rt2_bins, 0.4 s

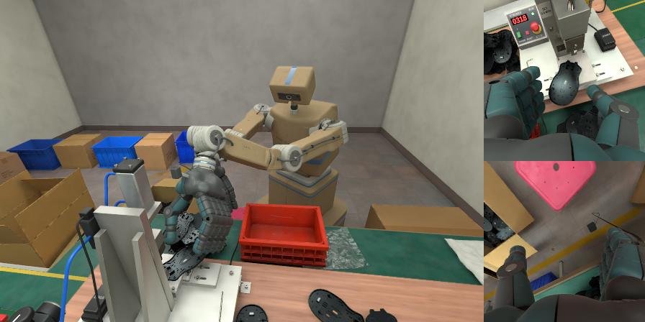R 743 56 14, 3 6 -100, -10 99 6, 156, tips 0 -96 181, 43 93 183, 14 93 183, -14 93 183, -43 93 183. L 945 283 133, 58 38 -72, 43 -89 -13, 91, tips 0 60 180, 43 -57 184, 14 -57 184, -14 -57 184, -43 -57 184. Camera 1108 689 569, -57 -67 -47, -74 67 -5

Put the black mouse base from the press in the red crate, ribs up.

0 128 128 128 128 128 128 0 128 128 128 128 128 128 128 128 128 128 128 128 128 128 128 127 129 124 118 128 133 110 128 126 128 128 128 128 128 128 128 128 128 128 128 128 128
